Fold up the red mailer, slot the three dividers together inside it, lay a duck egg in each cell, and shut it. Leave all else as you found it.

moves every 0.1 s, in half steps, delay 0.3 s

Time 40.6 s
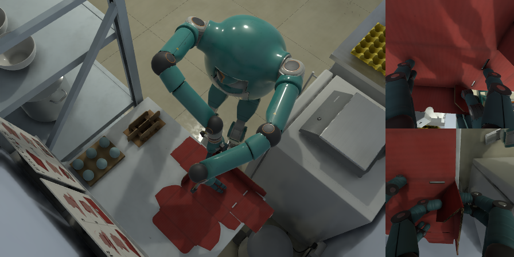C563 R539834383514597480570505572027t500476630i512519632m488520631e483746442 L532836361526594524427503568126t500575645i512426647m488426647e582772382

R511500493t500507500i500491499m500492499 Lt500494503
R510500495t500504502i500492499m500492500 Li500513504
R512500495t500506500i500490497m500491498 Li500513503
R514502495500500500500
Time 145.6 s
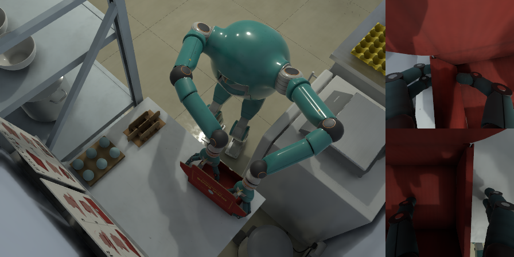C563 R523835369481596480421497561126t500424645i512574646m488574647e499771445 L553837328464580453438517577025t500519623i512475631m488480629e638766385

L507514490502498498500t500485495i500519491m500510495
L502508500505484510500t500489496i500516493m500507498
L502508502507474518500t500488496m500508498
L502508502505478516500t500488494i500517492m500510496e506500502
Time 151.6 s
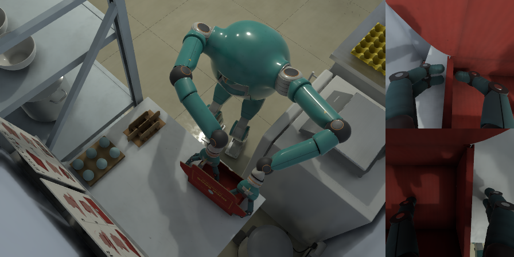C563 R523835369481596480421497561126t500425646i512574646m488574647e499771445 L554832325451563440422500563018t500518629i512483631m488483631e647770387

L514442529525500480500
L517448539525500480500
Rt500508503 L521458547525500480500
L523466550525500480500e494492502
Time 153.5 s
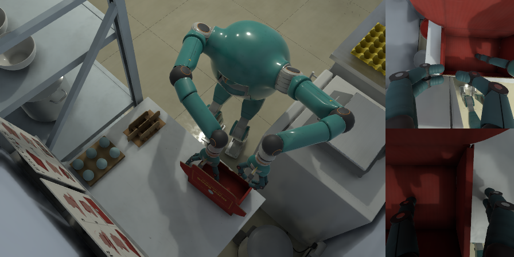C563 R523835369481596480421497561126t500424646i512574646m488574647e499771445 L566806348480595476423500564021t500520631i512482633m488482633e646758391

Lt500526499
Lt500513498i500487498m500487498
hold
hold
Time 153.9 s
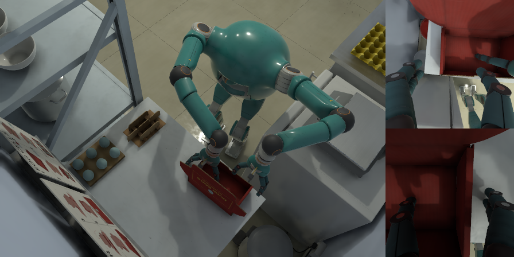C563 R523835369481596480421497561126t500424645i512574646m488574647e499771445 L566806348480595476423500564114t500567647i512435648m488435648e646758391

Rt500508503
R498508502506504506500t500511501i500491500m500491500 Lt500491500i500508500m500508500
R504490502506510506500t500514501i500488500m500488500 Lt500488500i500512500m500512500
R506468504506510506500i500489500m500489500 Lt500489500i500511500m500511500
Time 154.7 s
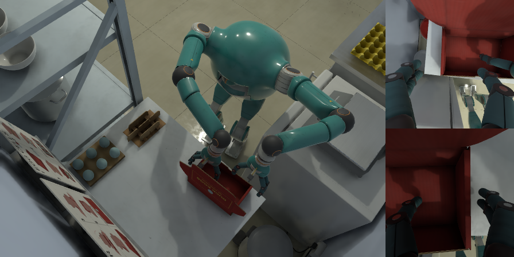C563 R524831370478596483424494565107t500437646i512561647m488562647e502770445 L566806348480595476423500564107t500563646i512439647m488439647e646758391

R523416550508472501500t500507499i500488496m500489496 Lt500493500i500511500m500511500
R533426574514460503500t500507499i500488492m500489492 L500500500t500492500i500511500m500512500
R540444591514456503500t500508500i500487486m500487486e471446538 Lt500492500i500512500m500512500
R543458601514456501500t500509497i500489487m500488487 L493500508502498498500t500492500i500512500m500512500
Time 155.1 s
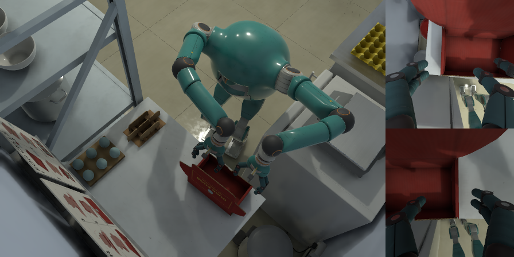C563 R526813374478596481421494560086t500445646i512548647m488548647e502761448 L566806348480595476423500564085t500555646i512453647m488453647e646758391

R545466605514458501500t500509494i500490492m500489492 L481502521t500491500i500512500m500512500
R545468605514456501500t500509490i500490497m500490497 L461502538502494496500t500491500i500512500m500512500
R543470605514456501500t500512486i500489499m500489499 L446502553502492494500t500489500i500513500m500513500e453492487
R543470605514456501500t500511490i500493500m500494500 L438500564504490494500t500488500i500513500m500513500e443492486
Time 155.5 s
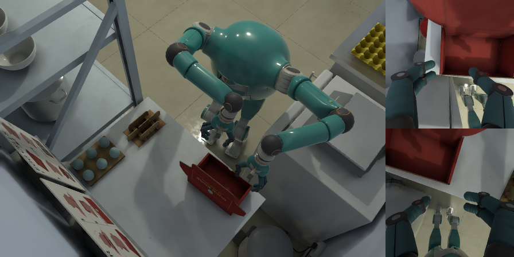C563 R535801394483597483405488530058t500455644i512531632m488531632e495750457 L565806349481595476422500563062t500545646i512466647m488467647e646758391

R545470605514456499500t500508494i500495500m500495500 L438502566504490494500t500488500i500506500m500506500e437488490
R541470607512456499500t500506499i500496500m500496500 L438502566505490492500t500487500i500506500m500505500e432482496
R531470610512456499500t500505500 L436502566505490492500t500487500e428478501
R505478609512454499500t500506500 L439502568502490494500t500498499i500504499m500504499e429478505
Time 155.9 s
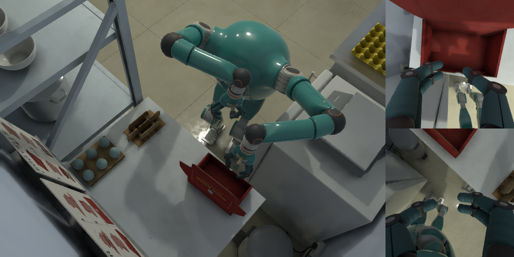C563 R545794417486598487401486497034t500470630i512521631m488521631e491744463 L553807361486596478419501558034t500532646i512481647m488481647e637756389

R469488602512454497500t500507500 L447502571502488494500t500496498i500505498m500505498e435478510
R438496592510456497500 L480502559504490494500t500498499i500501499m500501499e466492504
R417504581510456497500t500500499 L534502530505490492500t500494499i500502499m500502499e516510495
R422508563510462499500t500502498i500497499m500497499 L564502504502490494500t500493498i500503499m500503499e547514493
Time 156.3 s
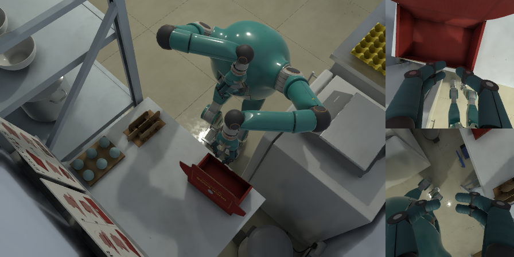C563 R549789441491599490408488462024t500476630i512517631m488517631e487740470 L541807376493597479415505552019t500521645i512485647m488485647e621751389

R441508544508472499500t500502500i500499500m500499500 L557502494502494496500t500494499
R464504524504484498500t500503499i500498499m500498499 L532500494502496498500
R485502509t500502501i500501500m500501500 L512502495t500502502i500496501m500496501
R498502502502498500500 Li500496502m500496502
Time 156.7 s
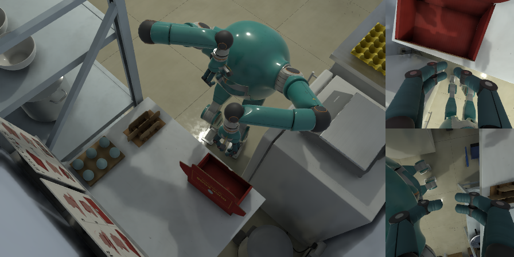C563 R533789457496600493423492436019t500480628i512516630m488516630e468745481 L547807381498598480411508545009t500515644i512488645m488488645e622752389

Rt500500501
Lm500498501
hold
L500500502
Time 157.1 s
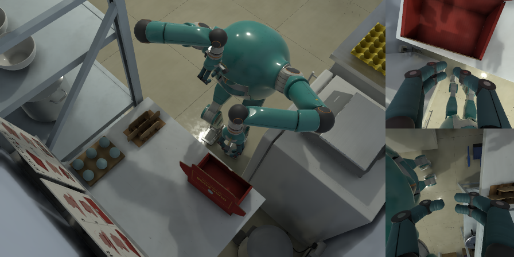C563 R530790459497600494427493432017t500482629i512516630m488516630e463748484 L550807380499598481411508544012t500515645i512486646m488486646e625752389

L500498502
hold
L498498502
hold
L500500500
hold
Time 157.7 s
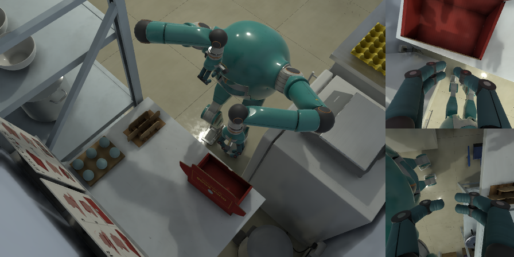C563 R530790459497600494427494432018t500482630i512516630m488517630e463748484 L550807381499598481411508544013t500516645i512485647m488485647e625752389

B501498499
B502493496
B503488493
B503484490
B504480488
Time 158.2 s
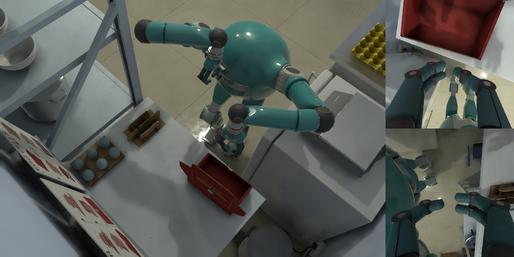C563 R530790459496600494427493432018t500482630i512516630m488517630e463748484 L550807381499598481411508544013t500516645i512485647m488485647e625752389

B505476486
R498500500 B507473484
B507470482
B507467480
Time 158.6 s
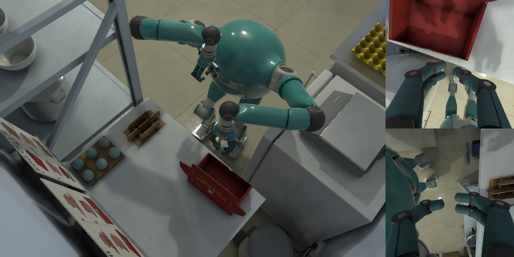C563 R523790463496600494425493434018t500482630i512516630m488517630e456748490 L540807384499598481412508547013t500516645i512485647m488485647e615752390

B508465479
B508463478
B508462478
B508462478
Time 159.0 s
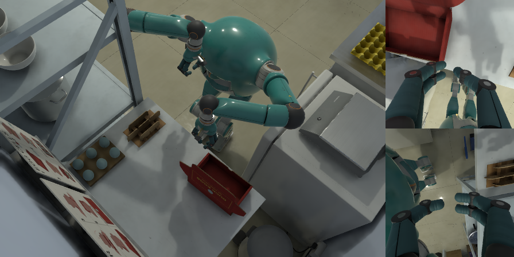C563 R508790470496600495422494438018t500482630i512516630m488517630e443748501 L521807391498598481415508551013t500516645i512485647m488485647e596752393

B508463478
B508464478
B508465479
B507468481
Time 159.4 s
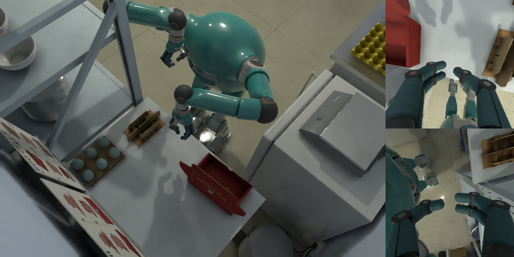C563 R489790482496600495418494444018t500482630i512516630m488517630e427748516 L497807401497598482418508557013t500516645i512485647m488485647e573752398

B506470482
B506473484
B505477486
B505481488
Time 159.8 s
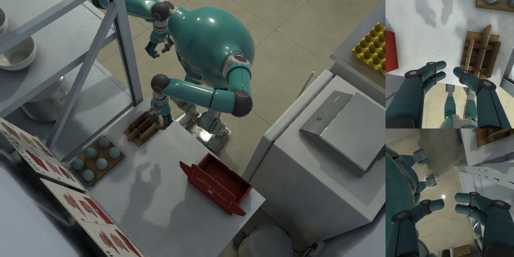C563 R473790493496600495414494449018t500482630i512516630m488517630e413748532 L476807413496598482422508562013t500516645i512485647m488485647e551752405

B504485491
B503489494
B501493496
hold
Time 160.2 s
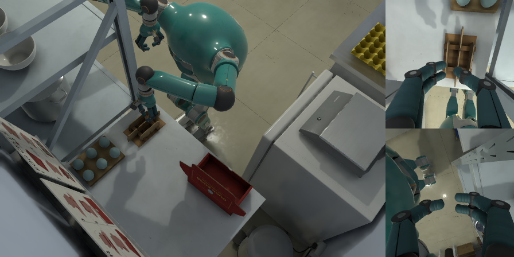C563 R462790502495600495412494453018t500482630i512516630m488517630e404748543 L461807421495598482425508565013t500516645i512485647m488485647e536752410

hold
hold
hold
hold
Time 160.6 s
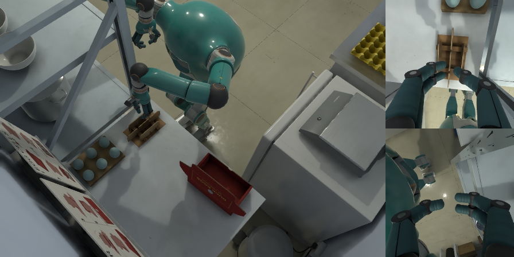C563 R459790505495600495411494454018t500482630i512516630m488517630e402748546 L457807424495598482426508566013t500516645i512485647m488485647e532752412

hold
hold
L496530504500502500500
L492558505
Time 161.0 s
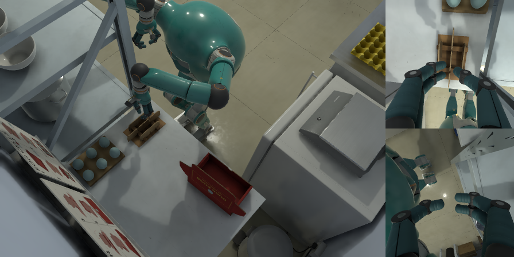C563 R459790504495600495411494454018t500482630i512516630m488517630e402748546 L458807424494598482426508566013t500516645i512485647m488485647e532752411

L494566504500504500500
L498554500
L500532498
hold
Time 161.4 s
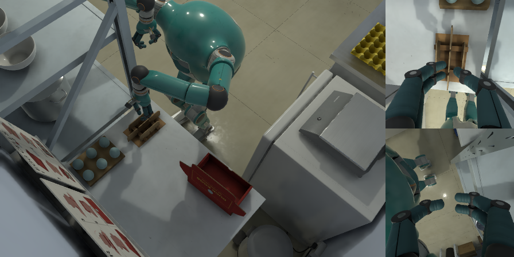C563 R460790504495600495411494454018t500482630i512516630m488517630e402748546 L457813424494598482426508567013t500516645i512485647m488485647e531754410

hold
hold
hold
hold
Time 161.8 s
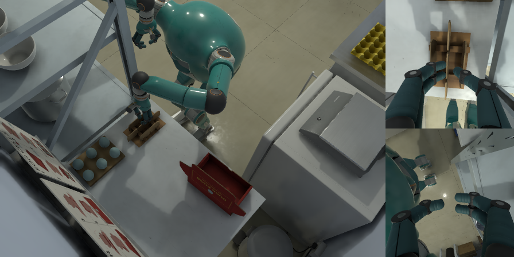C563 R459790504495600495411494454018t500482630i512516630m488517630e402748546 L456821424494598482427508568013t500516645i512485647m488485647e530757409

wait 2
L502506494
L505512488498498500500
hold
L500502498500500500500
L500500500
hold
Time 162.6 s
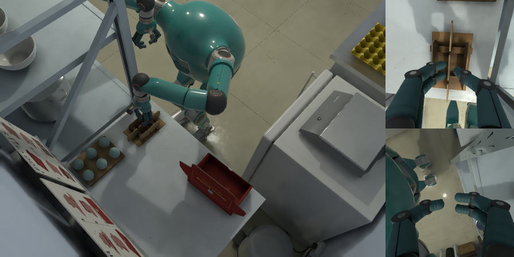C563 R459790504495600495411494454018t500482630i512516630m488517630e402748546 L457822423494598482427508567013t500516645i512485647m488485647e531758409

L500502500t500496500i500505500m500505500
L500518500i500506500
L500534500t500495500i500506500m500505500e496506498
L500536500t500495501i500506500m500506500
L500528500t500496501i500506500m500506500
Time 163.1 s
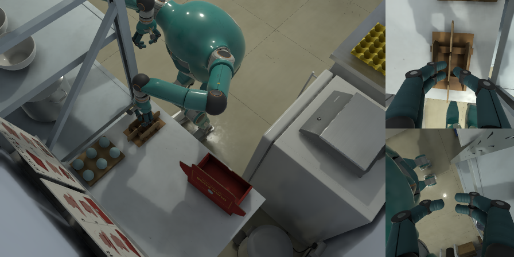C563 R459790504495600495411494454018t500482630i512516630m488517630e402748546 L457823423494598482427508568010t500514645i512487647m488487647e531758408

L500516500t500495500i500502500m500505500
Lt500495497i500504498m500503498
Lt500491495i500508496m500506496
Lt500487493i500511495m500510495
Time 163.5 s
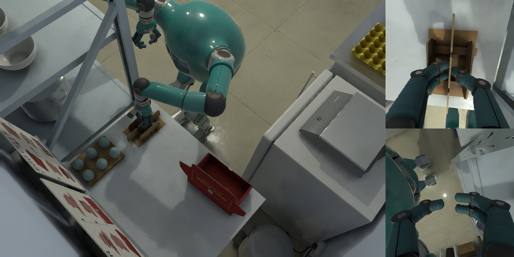C563 R459790504495600495411494454018t500482630i512516630m488517630e402748546 L457830423494598482427508568000t500510647i512493648m488492647e530760408

Lm500509496
Li500511495m500510496
L500498500
L500494500
L498484500
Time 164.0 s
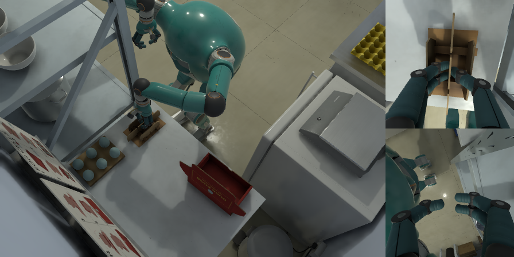C563 R459790504495600495411494454018t500482630i512516630m488517630e402748546 L457830423494598482427508568000t500508645i512493647m488493646e530760408

L500470500
L502450500
L504428498
L519420489500496500500
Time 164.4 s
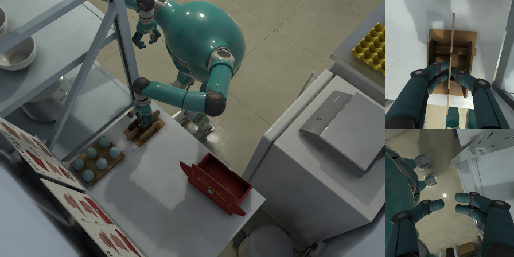C563 R459790504495600495411494454018t500482630i512516630m488517630e402748546 L457827423494598482427508568000t500508645i512493647m488493646e530760408

L544428475502488500500e550478505
L569448460504470500500
L586476450506448500500
L592496444506434500500
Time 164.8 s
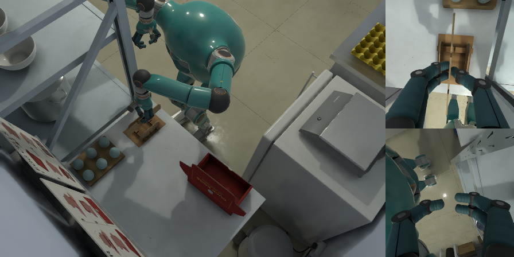C563 R459790504495600495411494454018t500482630i512516630m488517630e402748546 L460812421494598482425508566000t500508645i512493647m488493646e533756409

L594502444506430500500
L594502444504430498500
L592502446504430498500
L592502444502428498500
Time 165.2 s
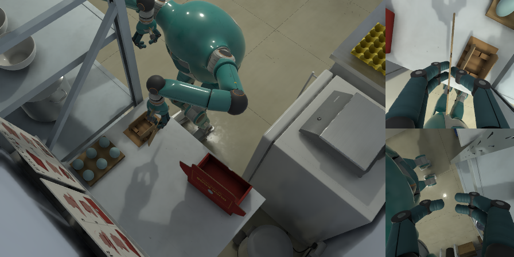C563 R459790504495600495411494454018t500482630i512516630m488517630e402748546 L478808410500599485405505532000t500508645i512493647m488493646e550757408

L590502442500430496500
L586502436498430494500
L583502429498430494500
L577502423496432494500
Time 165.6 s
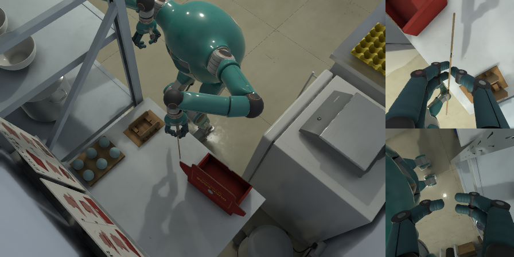C563 R459790504495600495411494454018t500482630i512516630m488517630e402748546 L499808398508599490402505479000t500508645i512493647m488493646e566763409

L570502418494436494500
L564500414494454496500
L564500412496478498500
L564502414
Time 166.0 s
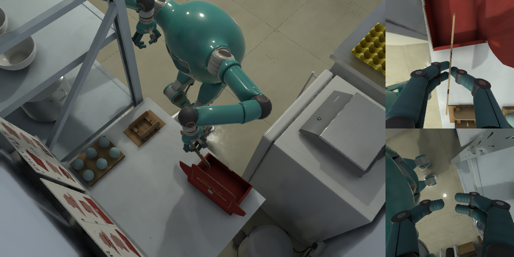C563 R460790504495600495411494454018t500482630i512516630m488517630e402748546 L517808382516599494426508434000t500508645i512493647m488493646e575768410

L566506414
L559510428
L543512451
L524510474
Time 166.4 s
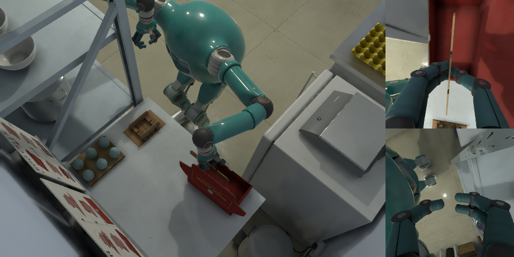C563 R459790504495600495411494454018t500482630i512516630m488517630e402748546 L531809363518598496438508422000t500508645i512493647m488493646e577770410

L509506491
hold
hold
hold
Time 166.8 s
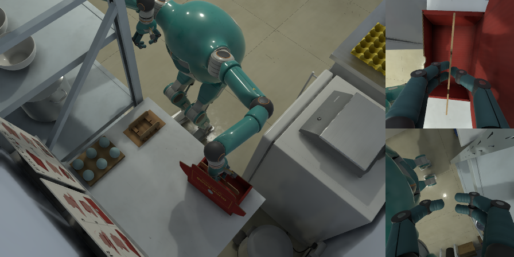C563 R459790504495600495411494454018t500482630i512516630m488517630e402748546 L539811354518598495437508423000t500508645i512493647m488493646e578771410

L508498497
L517500491502498500500
L513508493
L502518498
L500528500
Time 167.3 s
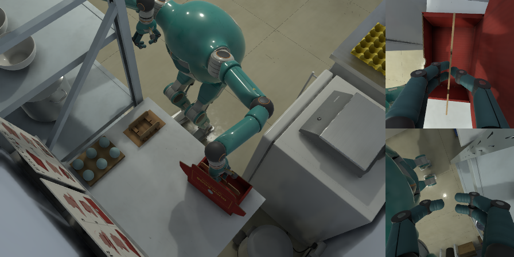C563 R459790504495600495411494454018t500482630i512516630m488517630e402748546 L540811353518598495437508423000t500508645i512493647m488493646e578771410

L500538500
L500544500
L500548500
L500546500
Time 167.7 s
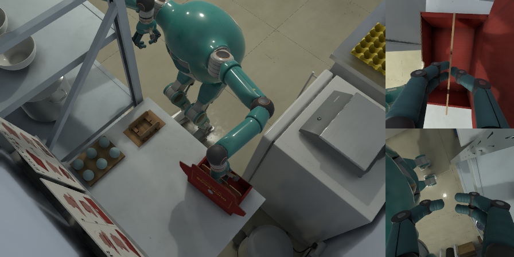C563 R459790504495600495411494454018t500482630i512516630m488517630e402748546 L542816353519598496438508422000t500508645i512493647m488493646e579772411

L500540500
L500530500
L500520500
L500510500
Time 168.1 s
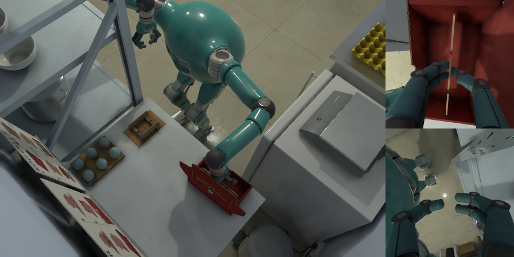C563 R459790504495600495411494454018t500482630i512516630m488517630e402748546 L542825353519598496438509422000t500508645i512493647m488493646e580773411

L500504500
L500502500
hold
hold
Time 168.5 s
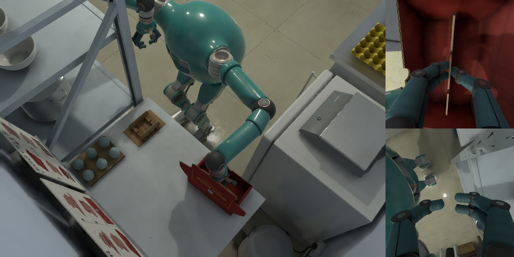C563 R459790504495600495411494454018t500482630i512516630m488517630e402748546 L542829353519598496438508422000t500508645i512493647m488493646e581774411

hold
Lt500493497i500506498m500504498
Lt500501500i500501500m500501500
Lt500502500i500498500m500499500
Lt500503500i500497500m500497500
Lt500503500i500496500m500496500
Lt500505500i500493500m500494500
hold
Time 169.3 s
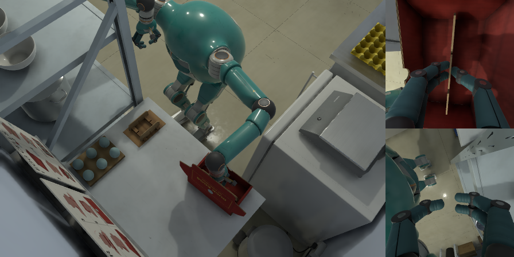C563 R459790504495600495411494454018t500482630i512516630m488517630e402748546 L542829353519598496438508422001t500510646i512492647m488492647e581774411

hold
hold
Lm500499500
hold
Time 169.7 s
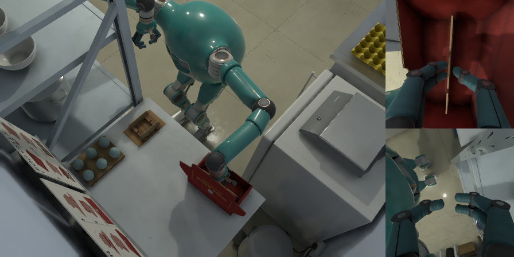C563 R459790504495600495411494454018t500482630i512516630m488517630e402748546 L542829353518598496438508422011t500515646i512486647m488487647e581774411

hold
L500478502t500504500i500496500m500496500
L502454506
L503432518
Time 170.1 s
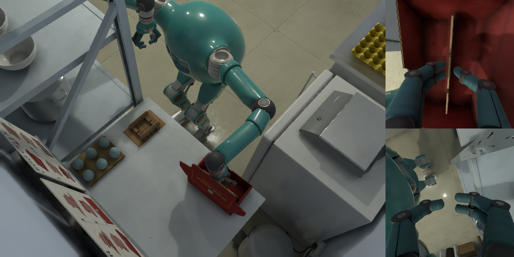C563 R459790504495600495411494454018t500482630i512516630m488517630e402748546 L542829353518598496438508422014t500516646i512485647m488485647e581774411

L498422532500502500500
L472434556500508500500t500501500m500499500
L445458577502516500500
L426478585504534502500
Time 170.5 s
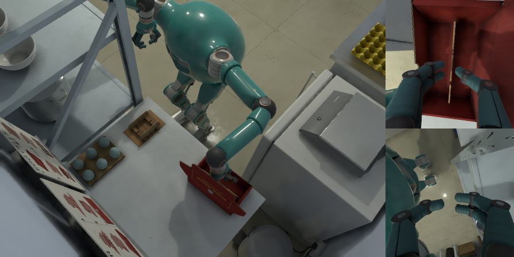C563 R459790504495600495411494454018t500482630i512516630m488517630e402748546 L542821355518598496438508422021t500519646i512481647m488482647e581773412

L418492589504552504500
L416500591504560504500
L416502589504560504500
L412502586504562504500
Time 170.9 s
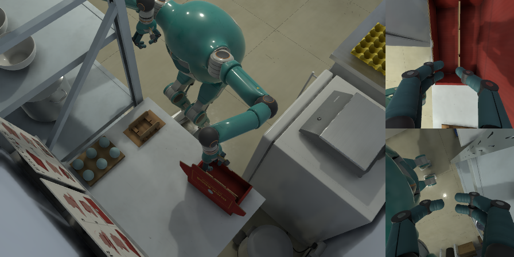C563 R459790504495600495411494454018t500482630i512516630m488517630e402748546 L531810369517598494427508432022t500520646i512481647m488481647e582772412

L410504584504562502500e457482485
L409504580502560502500e445476484
L407502578500560502500e439476484
L405504576500562502500e429476485
